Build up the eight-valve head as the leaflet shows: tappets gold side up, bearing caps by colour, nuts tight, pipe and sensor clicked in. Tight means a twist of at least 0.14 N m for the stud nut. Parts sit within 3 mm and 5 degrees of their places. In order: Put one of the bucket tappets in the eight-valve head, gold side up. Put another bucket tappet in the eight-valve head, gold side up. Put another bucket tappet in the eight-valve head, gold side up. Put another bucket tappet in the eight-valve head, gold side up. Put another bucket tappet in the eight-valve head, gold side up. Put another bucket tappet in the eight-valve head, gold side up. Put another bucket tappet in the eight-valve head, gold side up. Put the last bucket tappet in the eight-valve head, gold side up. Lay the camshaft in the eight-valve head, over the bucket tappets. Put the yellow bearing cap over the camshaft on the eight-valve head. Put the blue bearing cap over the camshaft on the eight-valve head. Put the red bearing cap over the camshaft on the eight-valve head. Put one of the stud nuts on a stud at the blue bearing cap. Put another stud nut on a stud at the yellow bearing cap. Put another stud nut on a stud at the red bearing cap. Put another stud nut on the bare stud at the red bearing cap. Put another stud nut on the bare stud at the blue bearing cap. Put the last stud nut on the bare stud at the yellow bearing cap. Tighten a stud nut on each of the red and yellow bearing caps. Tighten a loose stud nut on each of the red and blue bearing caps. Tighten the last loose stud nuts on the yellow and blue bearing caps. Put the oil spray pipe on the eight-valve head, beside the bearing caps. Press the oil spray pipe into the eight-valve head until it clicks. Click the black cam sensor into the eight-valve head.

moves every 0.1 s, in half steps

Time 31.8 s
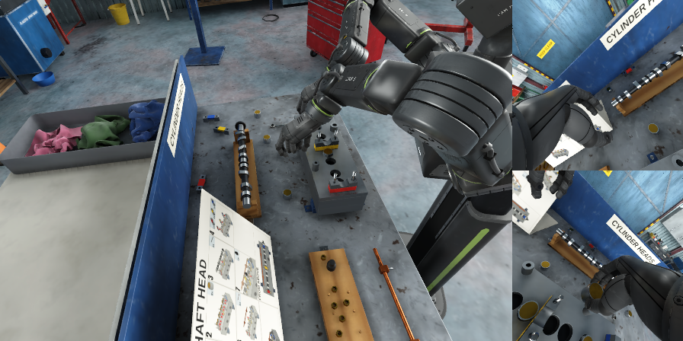C548 R534637425500600500400500496023t512520605i520555606m505556605r492536547l482535542e582577496 L515630382500600500599500515038t513486605i520436606m505435605r491466555l482468550e554555317

R553524348500502500500e418426346
R552546354500502500500e410468343
R548564359t501520494i499488496e408504342
R547574365498502499500e415526342
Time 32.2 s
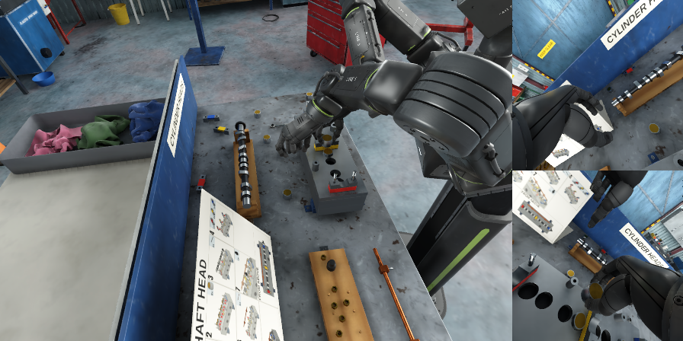C548 R541643401500600501400500498023t512520605i520555606m505556605r492536547l482535542e568568471 L515630381500600500599500516038t513486605i520436606m505435605r491466555l482468550e553555317

R543572382
R536566404e442550385
R526560436e451566426
R516552465e458572465
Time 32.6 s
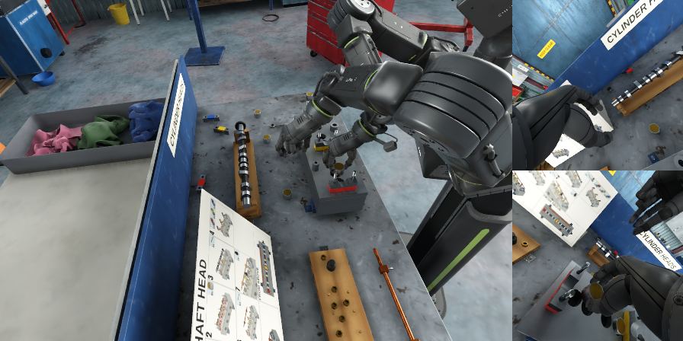C548 R547653385500600501400500499023t510520604i521555606m505556605r492536547l482535542e558575450 L515630381500600500599500516038t513486605i520436606m505435605r491466555l482468550e554555317

R509536487t503517495i498490497m501493497e473556487
Rt503514497i498492498m501494498
hold
R503500499499500502500
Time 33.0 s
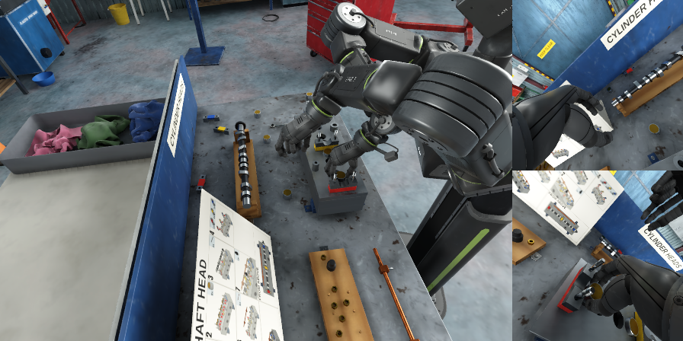C548 R548659382500600500400500498024t511519605i520555606m506557605r492536547l482535542e554582448 L515630381500600500599500516038t513486605i520436606m505435605r491466555l482468550e554555317

Rt503515496i498491497
hold
hold
Rt502516496
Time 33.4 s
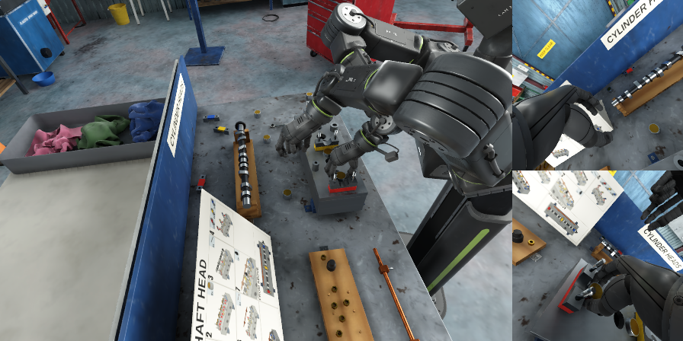C548 R548659382500600500400500498024t512519604i520555606m506557605r492536547l482535542e554582448 L515630381500600500599500516038t513486605i520436606m505435605r491466555l482468550e554555317

Rt502517496i499490497
R504500505 L505498503
R503500507t502518495m499493497 L504498505
hold
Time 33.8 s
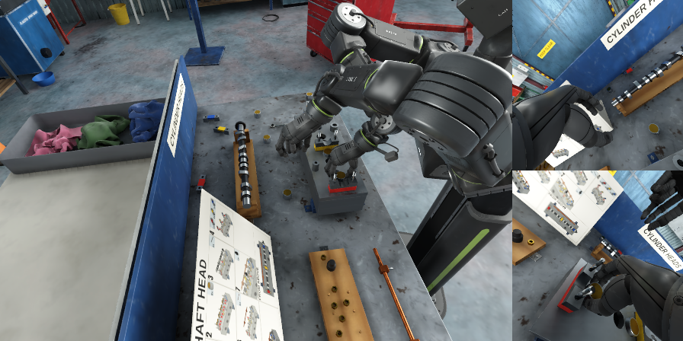C548 R548659382500600500400500498023t512520604i521555606m506557605r492536547l482535542e554582449 L515630381500600500599500516038t513486605i520436606m505435605r491466555l482468550e554555317

Ri498489497
hold
hold
R502506501
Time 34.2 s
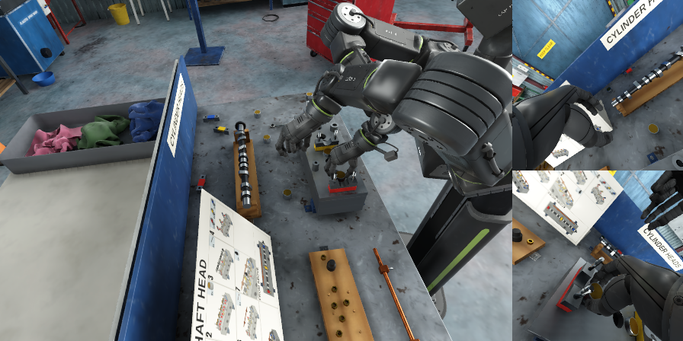C548 R548659383500600500400500499023t512520604i520555606m505556605r492536547l482535542e554582449 L515630382500600500599500516038t513486605i520436606m505435605r491466555l482468550e553555317

R502514501e493522500
R502520501
R502522501
hold
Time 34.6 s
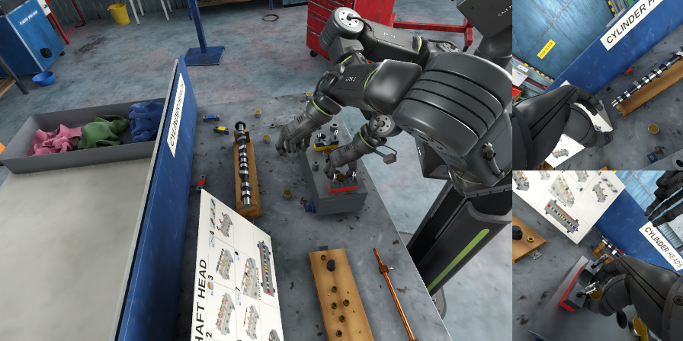C548 R548662383500600500400500499023t512520604i520555606m505556605r492536547l482535542e553585449 L515630382500600500599500516038t513486605i520436606m505435605r491466555l482468550e553555317

R502508501
hold
hold
hold
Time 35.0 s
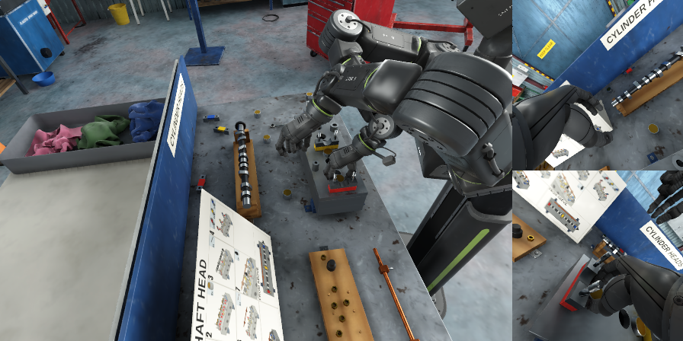C548 R548663383500600500400500498023t512520604i520555606m505556605r492536547l482535542e553586449 L515630382500600500599500516038t513486605i520436606m505435605r491466555l482468550e553555317

Rt502514497i498492498m500495499 L481512499t500502500i500497500m500497500
R502496501t501505499i499497499m500498499 L455526496500502500500
Rt500499500i500501500m500501500 L419544492m500498500
R502492501i501500500 L392562488500504500500e437566497
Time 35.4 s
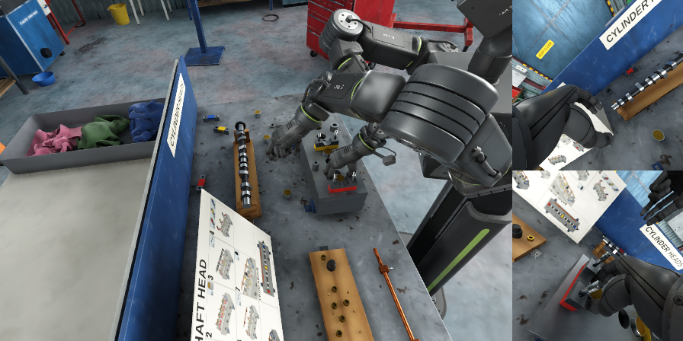C548 R548663383500600500400500498026t512518605i520557606m505557605r492536547l482535542e553586449 L507634381501600500599499515042t513488605i520433606m505433605r491466555l482468550e550558317

R499474504i500501500e513470506 L370574485499504502500e423592492
R495452511500498500500t500499500i500501500m500501500e528438516 L359580485501506503500e420614490
R481430535500490500500t500496500i500505500m500505500e552408549 L355584483e425624493
R466414562500482500500t500492500i500511499m500509500r500499504l500499501e566410592 L354586482501504503500e434624502
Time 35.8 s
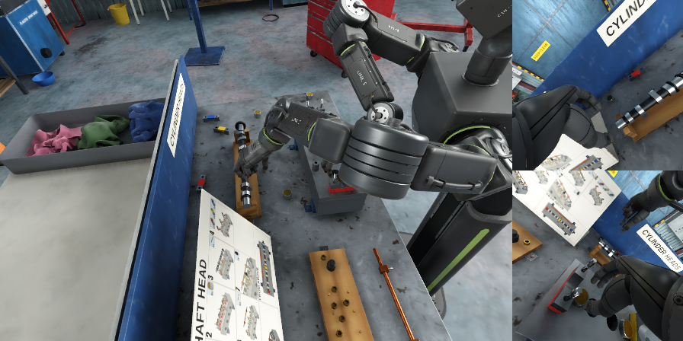C548 R545655386500600500400500496032t512516605i520560606m505561605r492536547l482535542e557578451 L484647379501600500599499512042t513488605i520433606m505433605r491466555l482468550e538574316

R451402588500474500500t500494500r500499503l500498504e578432636 L354586482
R442398605500470500500i499506500r500499506l500499503e582468661 L352586483501504503500
R432414620500466500500r500499504l501499505e581508670 L351586485501504503500e454606547
R425440630500464500500t501500500r500499504e580536662 L355584483499504504500
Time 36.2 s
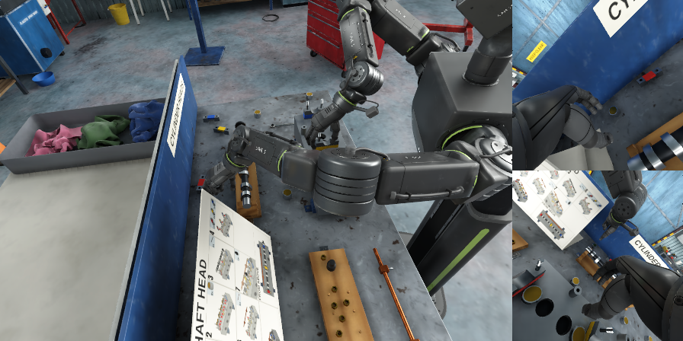C548 R535640402500600500402500479044t512511605i520568606m505567605r492534553l482533547e569570475 L460661376501600500600499510042t513488605i520433606m505433605r491466555l482468550e529591321

R422484635500462500500i500499500r500500502l501500503e570560643 L374586483499504504500
R422524635500460500500e560574619 L401586487
R424560632499462502500r500500501l500500501e548584597 L436584491501502503500
R427580627501464503500 L462582496
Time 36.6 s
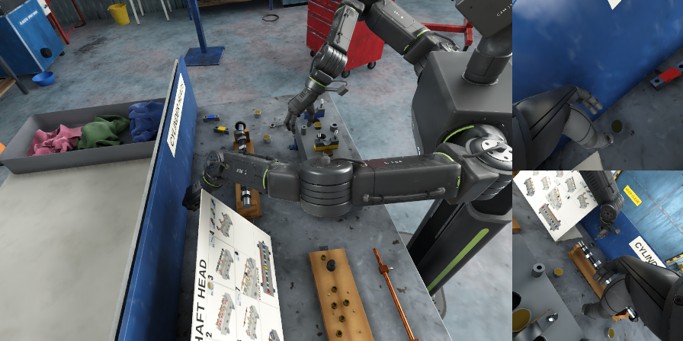C548 R524642421501600499408501461043t513511605i520567606m505567605r492534555l482533549e579580496 L445673374501600500600499508042t513488605i520433606m505433605r491466555l482468550e525605331

R429592624501464503500 L482576498
R431596622502464501500l500500501 L494566498
R431598622502466501500 L499546497
R429598621502466504500
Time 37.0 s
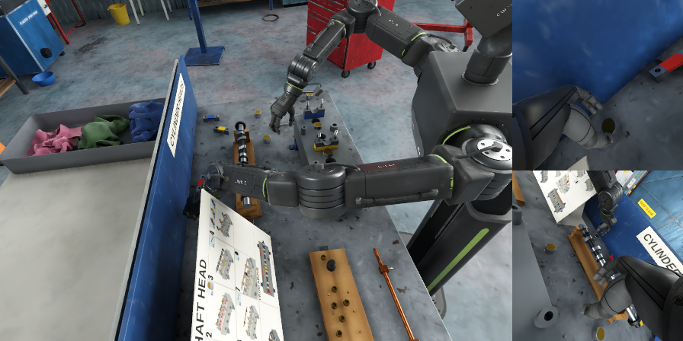C548 R512658441502600499418501443043t513511605i520567606m505567605r492534556l482533550e583594504 L442684374500600500600500508042t513488605i520433606m505433605r491466555l482468550e524614335

R429596621502466504500
R431596618502466504500
R439590606501470503500
R449586586501474503500
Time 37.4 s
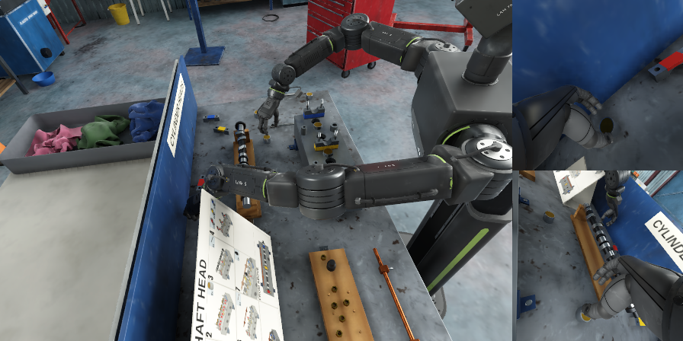C548 R499675462501600500430501428043t513511605i520567606m505567605r492534556l482533550e581609505 L442686374500600500600500508042t513488605i520433606m505433605r491466555l482468550e524615335

R467576557501482503500 L503498499
R483566529501488503500
R493544510e486526486
Re488510489
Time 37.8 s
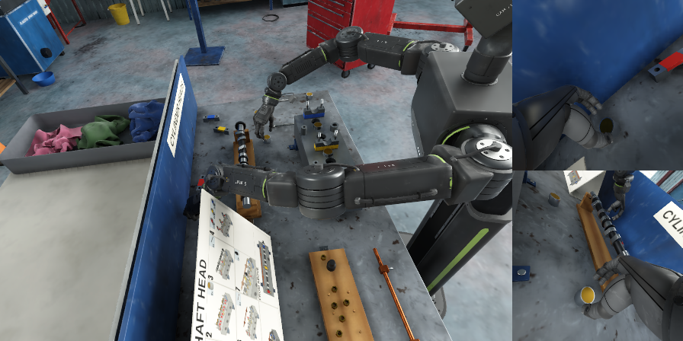C548 R496685468500600499435500424043t513511605i520567606m505567605r492534556l482533550e578618503 L442686374500600500600500508042t513488605i520433606m505433605r491466555l482468550e524614335

hold
hold
hold
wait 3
R503496495 L505498496
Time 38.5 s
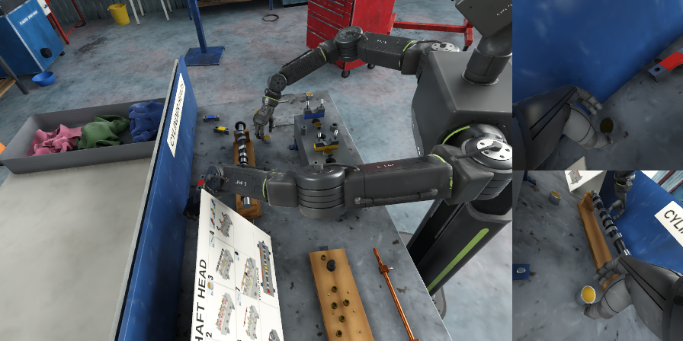C548 R496686468500600500435500424043t513511605i520567606m505567605r492534556l482533550e578618502 L442686374500600500600500508042t513488605i520433606m505433605r491466555l482468550e524614335

hold
L503498495
R502498497
hold
hold
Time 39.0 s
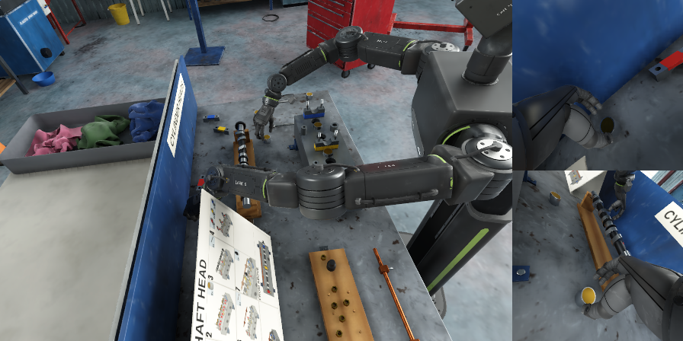C548 R496686467500600500435500424043t513511605i520567606m505567605r492534556l482533550e578618502 L442686374500600500600500508042t513488605i520433606m505433605r491466555l482468550e524614335

R503508499 L507508500
R503518502 L510516499
R503526502 L510524499
R503526502t500503500i500497500m500497500 L507524500t500497500i500503500m500503500
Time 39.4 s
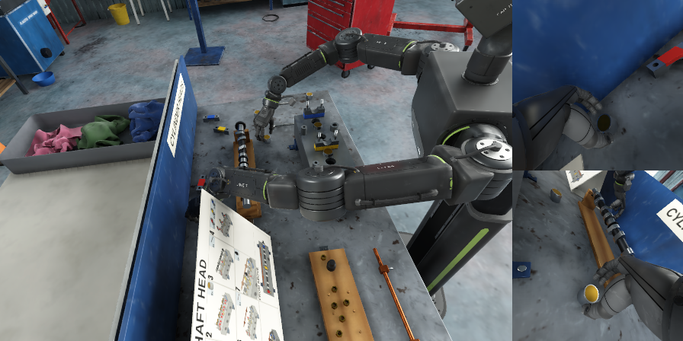C548 R496688468500600500435500424043t513511605i520567606m505567605r492534556l482533550e577619502 L443688374500600500600500508042t513488605i520433606m505433605r491466555l482468550e524615335

R503520499t500505500i500495500m500495500 L504518501t500494500i500505500m500505500
Rt500505500i500495500 L504512501i500505500m500505500
R503506499t500505500i500494500m500495500 Lt500495500i500506500m500505500
Rt500504500i500493500m500495500 L504504498t500496500i500506500m500505500
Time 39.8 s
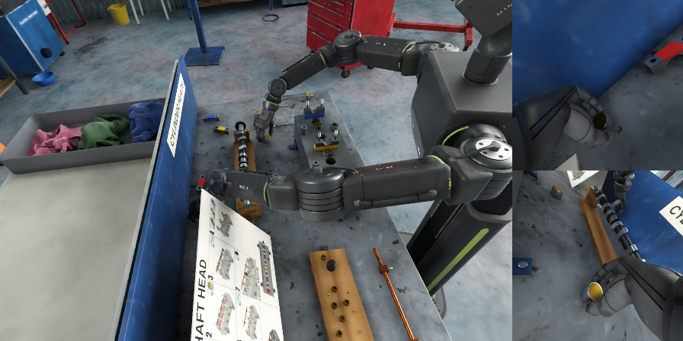C548 R496691468500600500435500424031t513517605i520560606m505561605r492534556l482533550e577621502 L443691374500600500600500508030t513482605i520440606m505439605r491466555l482468550e524617335

Rt500504500i500494500m500495500 Lt500496500i500506500m500505500
Rt500504500i500493500m500495500 Lt500496500i500506500m500505500
Rt499500500i500498499m500495500 Lt500497499i500502499m500501499
Rt500504499i500496499m500499499 Lt501489497i499505498m500504498r500500499l500499499
Rt501512497i499494498m500497498r500500498l500500498 Lt501481495i499508497m500507497r500500497l500500498
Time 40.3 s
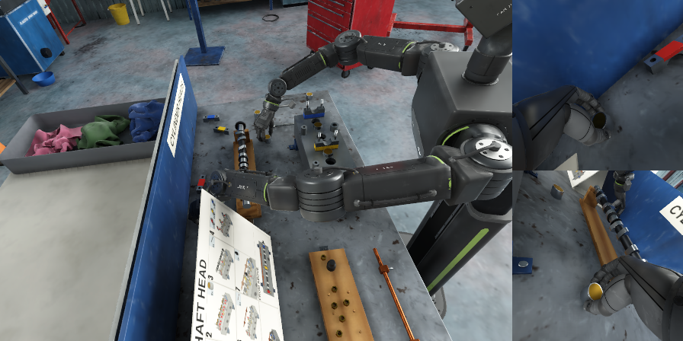C548 R496691468500600500435500424026t513517605i520556606m505556605r492534556l482533550e577621502 L443691374500600500600500508025t513480604i520443605m505442605r491466555l482467550e525617335

Rt502520494i499491497m500494497 Lt501480494i499509497m500508497
Rt502521494i498489497m500492497r500500497l501500498 Li499510497m500509497l501500498
Rm500491497l501500498 L503494499i498510498r500500498l501499498
R504488498r500500498 L504480498t502482495r500500498
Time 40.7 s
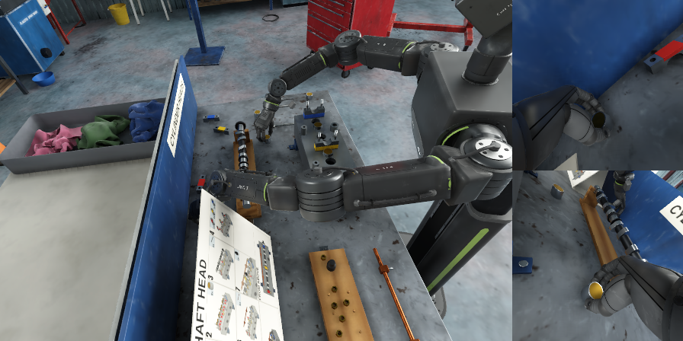C548 R496691468500600500435500424023t513520604i520556606m505556605r492534553l483533548e577621502 L443691374500600500600500508023t512479604i520444605m506442605r492466552l483467547e525617335

R504478498r500500498l500500498 L504460498m499510497r500500498l500500498
R503470499r500500498l500500498 L504430498
R501470498 L503404499r500500498l500500498
R501476498m500492497r500500498l500500498 L503388499e503438485
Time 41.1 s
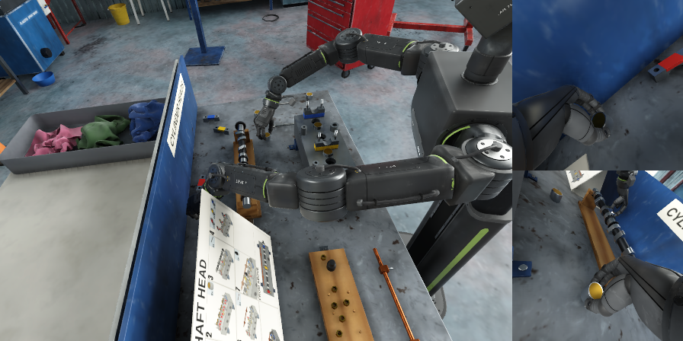C548 R496687468500600500435500424023t513520604i520556606m505556605r492534551l482533546e578619502 L443682374500600500600500508023t513479604i520444606m505442605r492466550l482467545e524612332

L503386499
L504402498t502481494m500509497r500499498l500499499
Rr499501498l500501499 L504426498
L504454498
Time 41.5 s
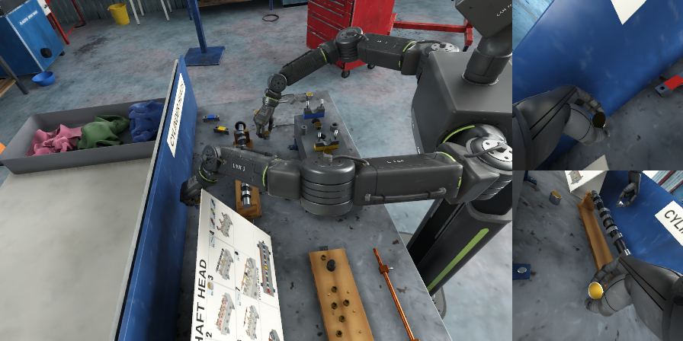C548 R496686468500600500435500424023t513520604i520556606m505556605r492534549l482533544e578619503 L443667374500600500600500508023t513479604i520444606m505442605r492466548l482466544e525603330

hold
L503490499
hold
hold
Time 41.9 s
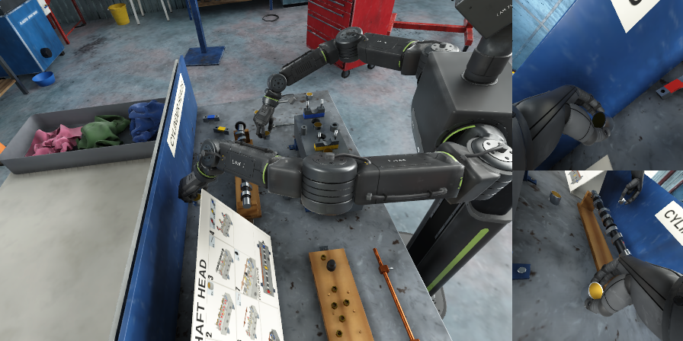C548 R496686468500600500435500424023t513520604i520556606m505556605r491534548l482534544e578619503 L443663374500600500600500508023t513479604i520444606m505442605r492465547l482466543e525602329

hold
B499497502
B496488509
B492476519
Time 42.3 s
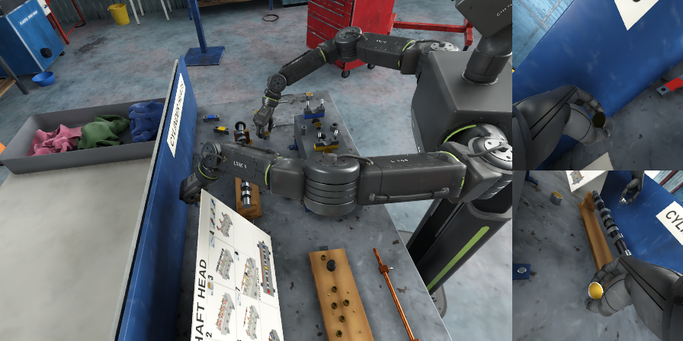C548 R496686468500600500437500423023t513520604i520556606m505556605r491534548l482534544e578619504 L445664372500600500599500510023t513479604i520444606m505442605r492465547l482466543e527602330

R507498504 B488464528
B485454534
B483447540
B482443543
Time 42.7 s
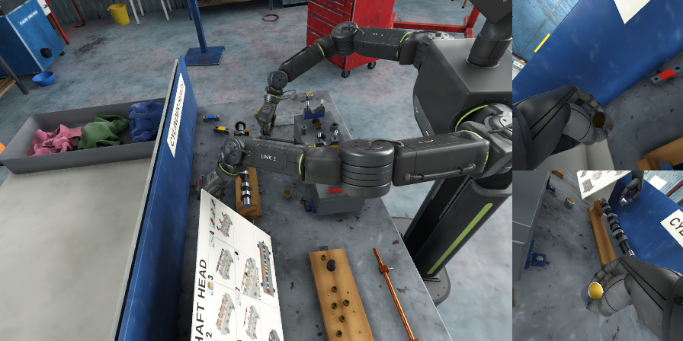C548 R499686472500600500444500417023t513520604i520556606m505556605r491534548l482534544e577619515 L457663372500600500598500519023t513479604i520444606m505442605r492465547l482466543e544602337

B482441545
B482443543
B483448540
B486456534
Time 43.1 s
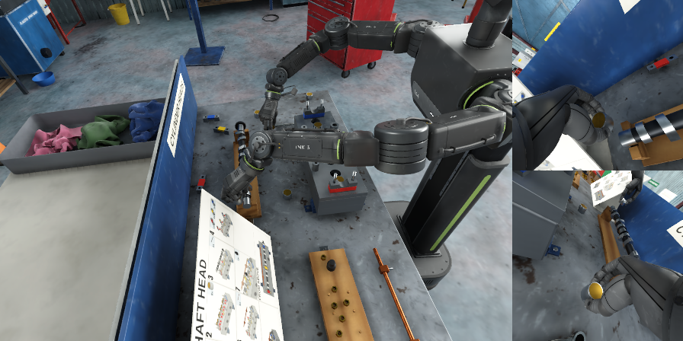C548 R502686477500600500456500410023t513520604i520556606m505556605r491534548l482534544e573619530 L473663373500600500595500532023t513479604i520444606m505442605r492465547l482466543e564602349

B489466527
B492477517
B496489508
hold
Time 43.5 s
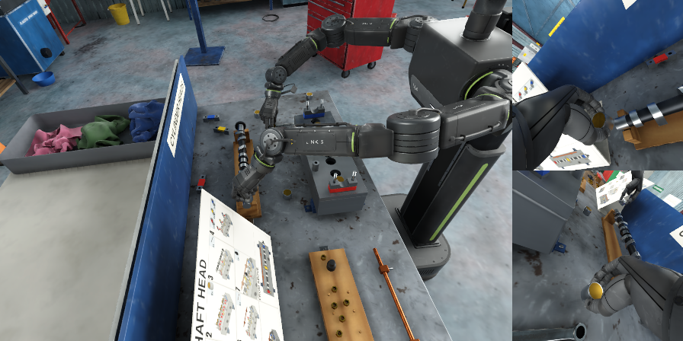C548 R503686479500600500461500408023t513520604i520556606m505556605r491534548l482534544e570619536 L480663374500600500593500537023t513479604i520444606m505442605r492465547l482466543e572602355

hold
hold
hold
hold
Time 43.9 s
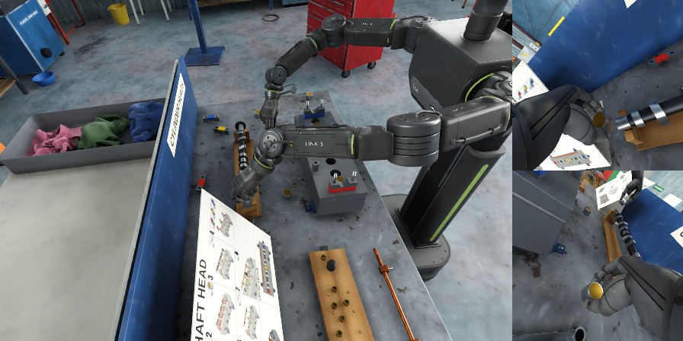C548 R502686478500600500461500408023t513520604i520556606m505556605r491534548l482534544e571619536 L480664373500600500593500537023t513479604i520444606m505442605r492465547l482466543e572602355

hold
hold
hold
R511476491500504500500
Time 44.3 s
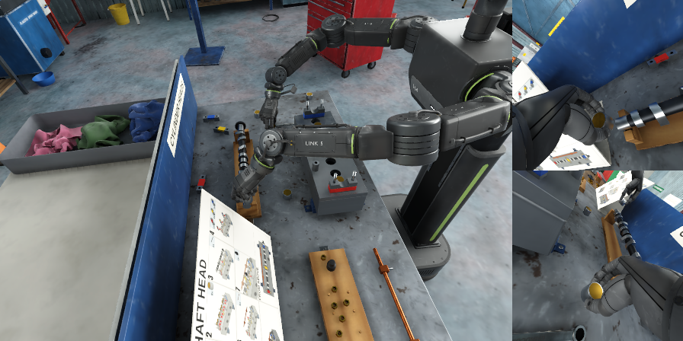C548 R502686478500600500461500408023t513520604i520556606m505556605r491534548l482534544e571619536 L480664373500600500593500537023t513479604i520444606m505442605r492465547l482466543e572602355

R521450480500508500500
R535412466500512500500
R549384451500518500500e514422519
R564370437500522500500e514402512
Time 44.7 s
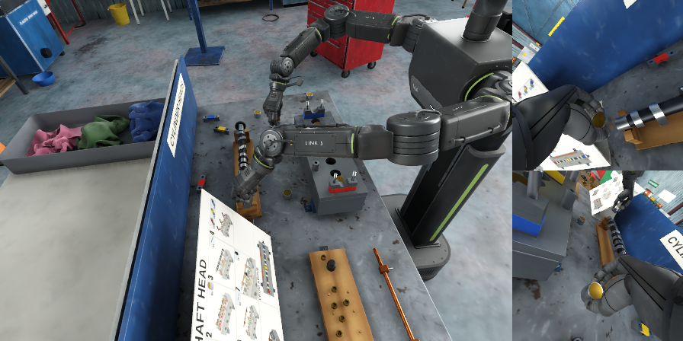C548 R508672473500600500454500411023t513520604i520556606m505556605r491534548l482534544e572611539 L480663373500600500593500537023t513479604i520444606m505442605r492465547l482466543e572602355

R576370423500528500500e513396502
R590386409500534500500e511400491
R602406397501538498500e503406473
R612430387498542499500e492416454
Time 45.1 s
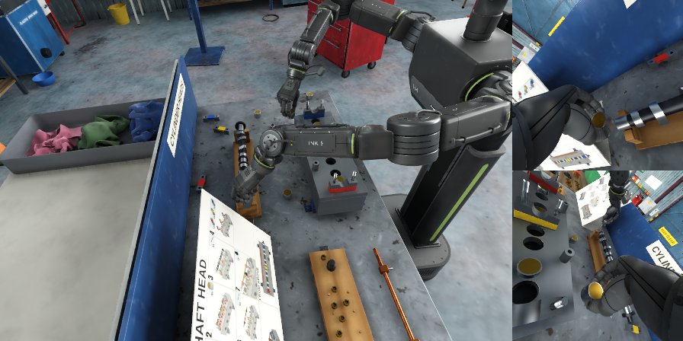C548 R522655458499600501438500421023t513520604i520556606m505556605r491534548l482534544e575594539 L480663373500600500593500537023t513479604i520444606m505442605r492465547l482466543e572602355

R615452382498544499500e481426435 Lt503482495i499510497r500499499l500499499
R613472385498544499500
R602486395498540499500
R578508420498532499500
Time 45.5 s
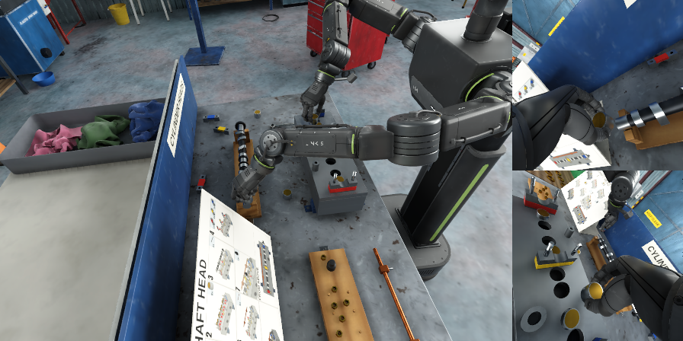C548 R539650440500600501422501437023t513520604i520556606m505556605r491534548l482534544e571584527 L480663373500600500593500537023t514479604i520444606m505443605r492464547l482465542e572602355

R553530446497522501500
R529546474
R515550488498504499500
R507536497
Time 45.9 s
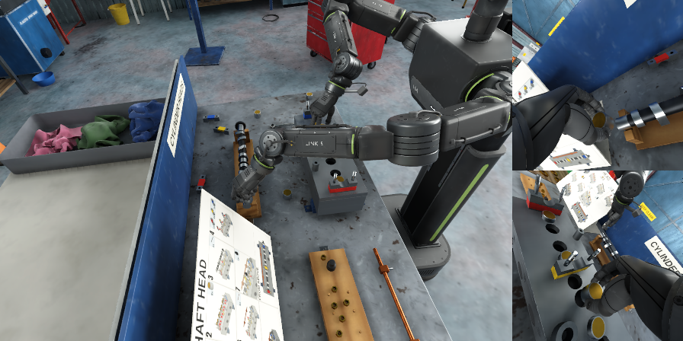C548 R543656435500600500418500443023t513520604i520556606m505556605r491534548l482534544e566586520 L480664373500600500593500537023t514479604i520444606m505443605r492464547l482465542e572602355

R504520501
hold
hold
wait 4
R501500503
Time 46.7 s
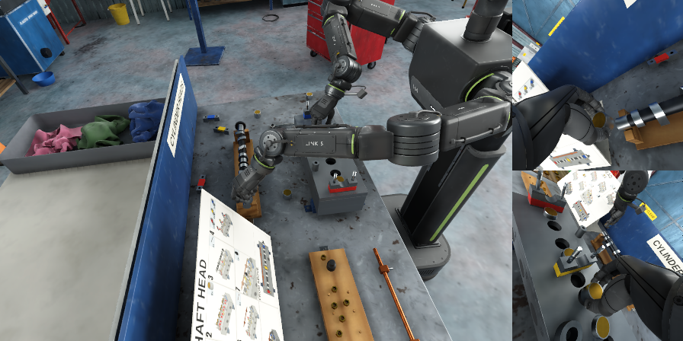C548 R544659435500600500418501443023t513520604i520556606m505556605r491534548l482534544e566587519 L480663373500600500593500537023t514479604i520444606m505443605r492464547l482465542e572602355

Lt501481495
hold
hold
R502506501499502502500e498500496
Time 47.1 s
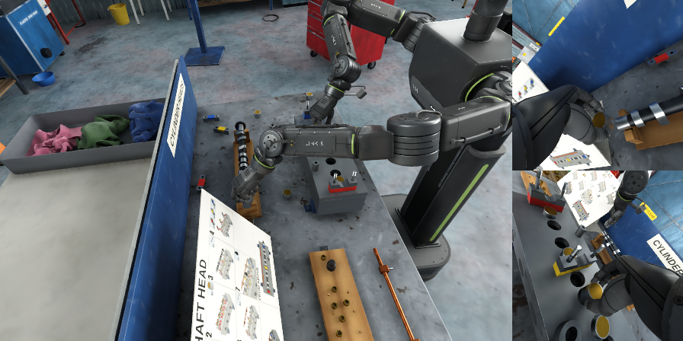C548 R544659435500600500418501443023t513520604i520556606m505556605r491534548l482534544e566588520 L480663373500600500593500537023t513479605i520444605m505443605r492464547l482465542e572602355

R502514501
R502520501t503519495r500501499l500501499
R502522501
R502516501
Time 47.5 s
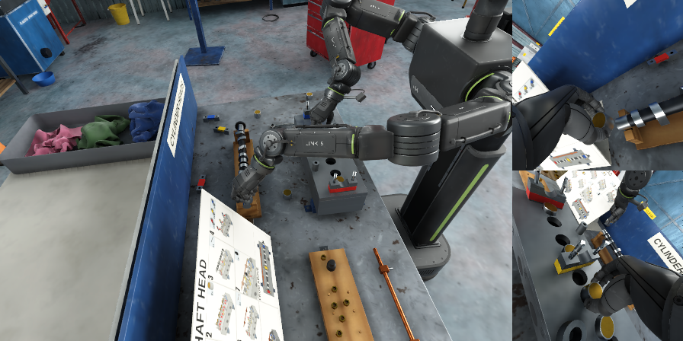C548 R543662435500600500417500444023t514520604i520556606m505556605r491535547l482535543e565589519 L480663373500600500593500537023t513479605i520444605m505443605r492464547l482465542e572602355

hold
hold
hold
hold
Rt501510498i500494499m500496499
